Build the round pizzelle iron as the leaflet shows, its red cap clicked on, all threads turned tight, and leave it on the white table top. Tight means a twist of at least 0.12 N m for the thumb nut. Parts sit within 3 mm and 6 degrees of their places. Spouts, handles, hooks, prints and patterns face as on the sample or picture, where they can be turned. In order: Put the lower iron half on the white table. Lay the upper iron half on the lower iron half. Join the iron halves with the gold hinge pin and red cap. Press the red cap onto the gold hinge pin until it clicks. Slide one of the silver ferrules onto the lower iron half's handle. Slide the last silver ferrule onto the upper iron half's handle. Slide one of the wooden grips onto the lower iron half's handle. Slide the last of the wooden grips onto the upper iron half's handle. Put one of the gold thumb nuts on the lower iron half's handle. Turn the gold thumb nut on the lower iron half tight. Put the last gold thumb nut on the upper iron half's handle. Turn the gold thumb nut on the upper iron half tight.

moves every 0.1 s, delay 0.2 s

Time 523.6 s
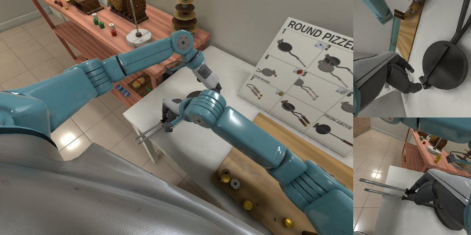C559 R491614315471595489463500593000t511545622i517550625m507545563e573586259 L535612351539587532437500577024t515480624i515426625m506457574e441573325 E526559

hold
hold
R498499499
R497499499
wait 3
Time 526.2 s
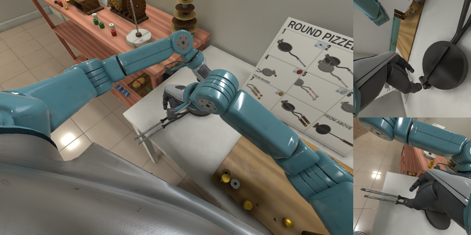C559 R493601316471595489463500593015t515526624i515568625m507544573e574581263 L535612351539587532437500577024t515480624i515426625m506457574e441573325 E526559

B493501495
B481503487
B467506478
B456509470
B448510465
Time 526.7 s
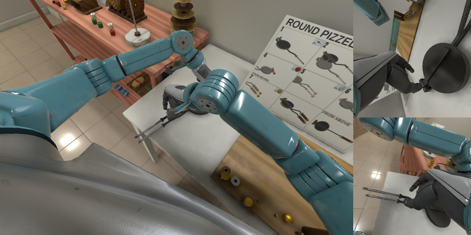C560 R493601316471595488463500593015t515526624i515568625m507544574e573581259 L535612351539587531437500578024t515480624i515426625m506457574e441573322 E526559

R499500500 B443511461
B441512460
B443511461
B449510465
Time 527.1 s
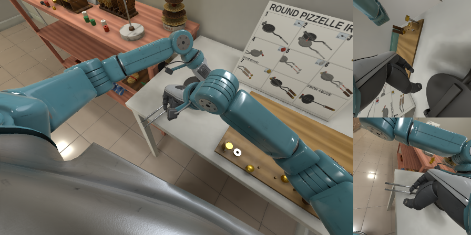C560 R493601316471595489463500593015t515526624i515568625m507544574e574581263 L535612351539587531437500578024t515480624i515426625m506457574e441573324 E526559

B457508470
B468506477
B481504486
B493502495
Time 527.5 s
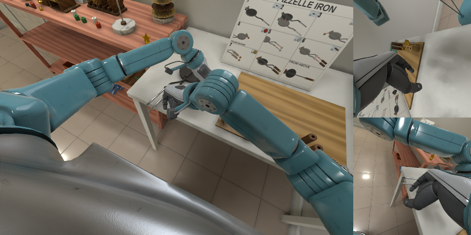C559 R493601317471595489463500593015t515526624i515568625m507544574e574581263 L535611351539587532437500577024t515480624i515426625m506457574e441573325 E526559

hold
hold
hold
hold
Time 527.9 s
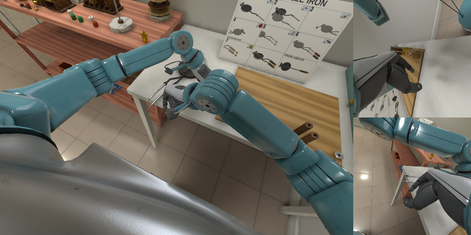C560 R493601316471595489463500593015t515526624i515568625m507544574e574581263 L535612351539587532437500577024t515480624i515426625m506457574e441573324 E526559

hold
R502499499t500498500i500502500 L501499497500501501500t500501500i500499500
R509496492501498499500t500492500i500507500 L506490482498504503500t500506500i500494500
R519493484502496498500t500487500i500512500 L513481465496508506500t500508500i500492500
